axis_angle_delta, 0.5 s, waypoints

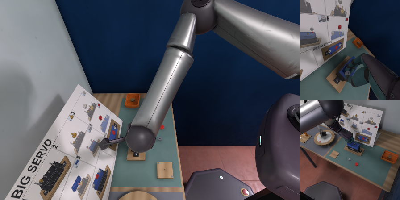R 502 191 91, 1 0 -100, 78 -62 0, 9, tips 14 33 124, 24 56 126, 7 57 125, -10 43 56, -22 42 51. Base. Camera 257 384 616, 46 -57 -69, -79 -61 -3

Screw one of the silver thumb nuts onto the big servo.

position: 0.1 0.1 0.0; rotation: 0.00 0.00 -1.00 73.3; gripper: 0.0; thumb: 0.6 2.2 -0.8; index: -0.3 -1.0 -0.4; middle: -0.1 -0.5 -0.2; ring: 0.0 0.0 0.0; little: 0.0 0.0 0.0
base: 0.0 0.0 0.0
